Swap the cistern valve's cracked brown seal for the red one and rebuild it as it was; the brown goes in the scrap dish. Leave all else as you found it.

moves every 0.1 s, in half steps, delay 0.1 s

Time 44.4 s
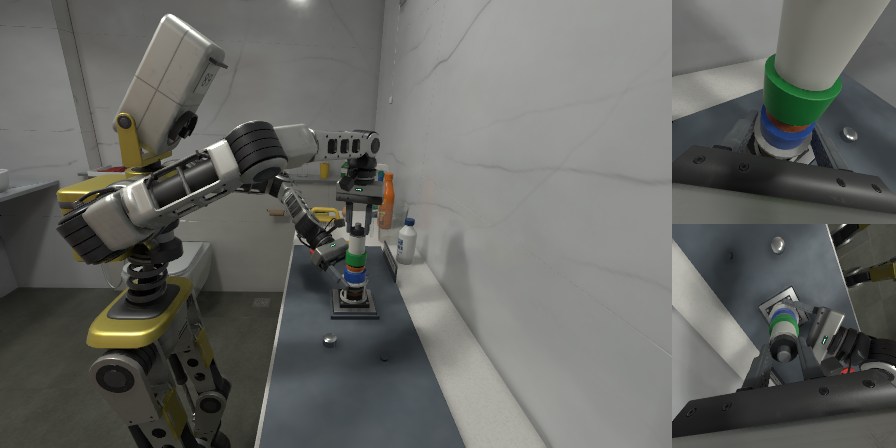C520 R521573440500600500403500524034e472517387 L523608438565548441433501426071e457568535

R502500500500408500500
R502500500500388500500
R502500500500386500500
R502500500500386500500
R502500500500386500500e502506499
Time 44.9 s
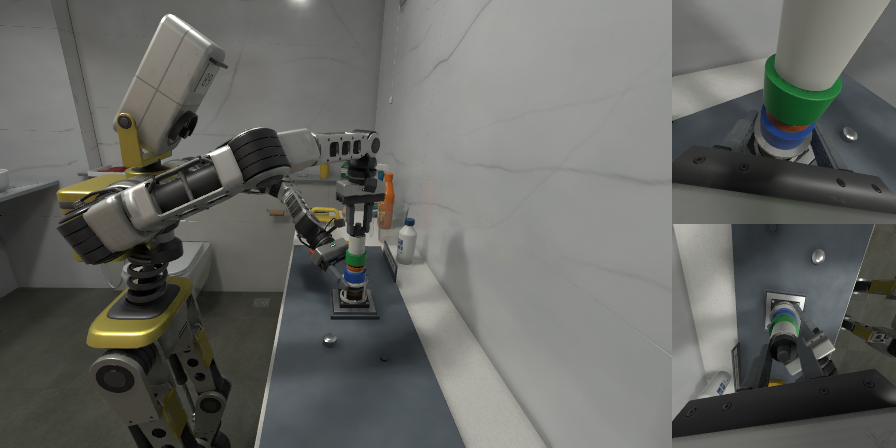C520 R521573440500600500418500443034e474521386 L523608438565548441433501426071e457568535

R502500500500386500500
R502500500500386500500
R502500500500386500500
R502500500500386500500
R502500500500386500500
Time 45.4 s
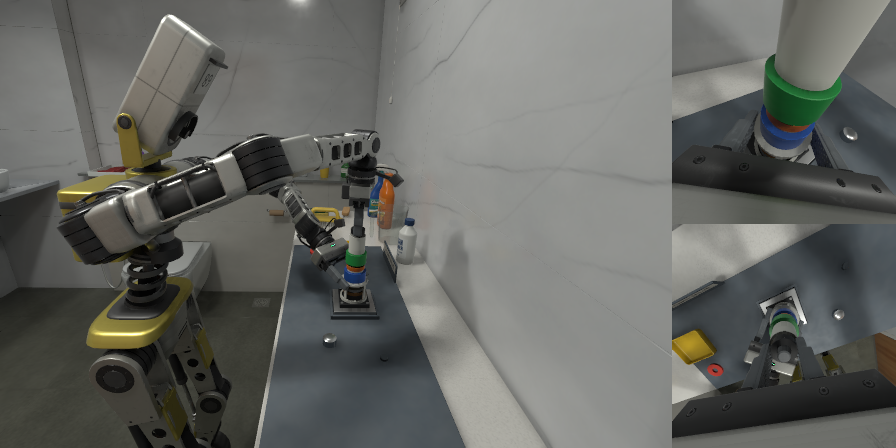C520 R521573440500600500508500400034e475523385 L523608438565548441433501426071e457568535

R502500500500386500500
R502500500500388500500
R502500500500388500500
R502500500500386500500
R502500499500386500500
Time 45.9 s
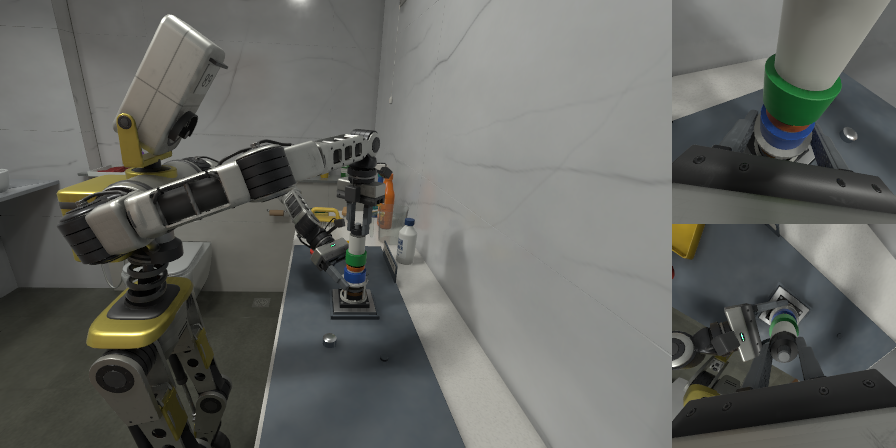C520 R521572441500600500590500457034e476526385 L523608438565548441433501426071e457568535

R502500499500386500500
R502500499500386502500
R502500499500386500500e502502500
R502500500500386500500
R502500499500388502500
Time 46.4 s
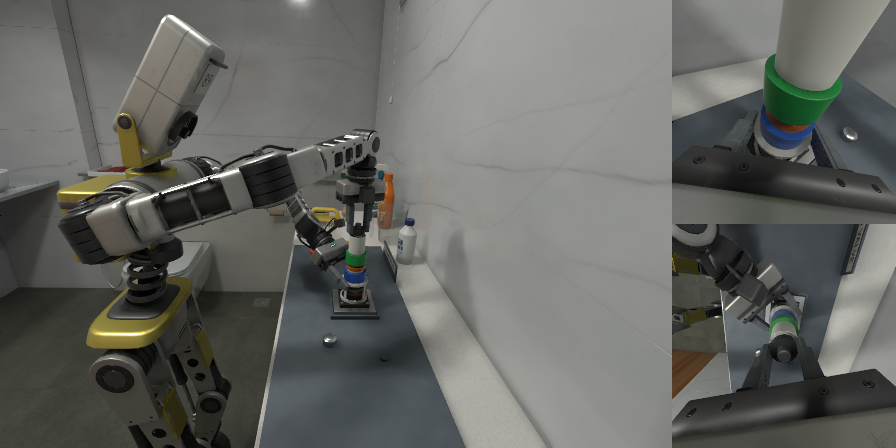C520 R521572441500600500576500565034e477528384 L523608438565548441433501426071e457568535

R502500499500388500500
R502500499500386500500
R504500501500386500500
R504500501500386500500
R504500501500394500512
